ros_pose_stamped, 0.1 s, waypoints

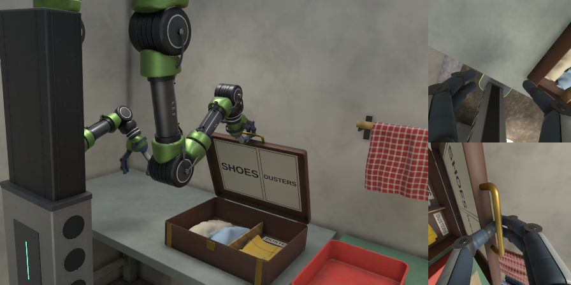R 596 -214 1241, 90 0 -44, 44 0 90, 0, tips 0 -6 144, 12 2 145, -12 2 145. L 403 204 1043, 0 0 -100, 42 -91 0, 80, tips 0 49 145, 12 -48 146, -12 -48 146. Base. Camera -631 -905 1532, 80 56 -23, 58 -81 5
right_pose: {position: {x: 0.5957, y: -0.2143, z: 1.2413}, orientation: {x: 0.599, y: 0.600, z: 0.374, w: 0.375}}
right_gripper: {position: 0.0000}
right_thumb: {thumb_x: 0.0000, thumb_y: -0.0060, thumb_z: 0.1445}
right_index: {index_x: 0.0115, index_y: 0.0020, index_z: 0.1445}
right_middle: {middle_x: -0.0115, middle_y: 0.0020, middle_z: 0.1447}
left_pose: {position: {x: 0.4027, y: 0.2044, z: 1.0428}, orientation: {x: -0.977, y: -0.215, z: 0.000, w: 0.002}}
left_gripper: {position: 0.0800}
left_thumb: {thumb_x: 0.0000, thumb_y: 0.0491, thumb_z: 0.1453}
left_index: {index_x: 0.0115, index_y: -0.0481, index_z: 0.1465}
left_middle: {middle_x: -0.0115, middle_y: -0.0478, middle_z: 0.1463}
base: {forward: 0.0000, left: 0.0000, turn_left: 0.000}

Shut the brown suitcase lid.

right_pose: {position: {x: 0.5640, y: -0.2141, z: 1.2278}, orientation: {x: 0.602, y: 0.603, z: 0.370, w: 0.370}}
right_thumb: {thumb_x: 0.0000, thumb_y: 0.0039, thumb_z: 0.1389}
right_index: {index_x: 0.0115, index_y: -0.0024, index_z: 0.1423}
right_middle: {middle_x: -0.0115, middle_y: -0.0025, middle_z: 0.1420}
left_pose: {position: {x: 0.4030, y: 0.2042, z: 1.0426}, orientation: {x: -0.977, y: -0.211, z: 0.001, w: -0.001}}
left_gripper: {position: 0.0801}
left_thumb: {thumb_x: 0.0000, thumb_y: 0.0498, thumb_z: 0.1452}
left_index: {index_x: 0.0115, index_y: -0.0485, index_z: 0.1465}
left_middle: {middle_x: -0.0115, middle_y: -0.0488, middle_z: 0.1462}
base: {forward: -0.0003, left: 0.0000, turn_left: 0.000}
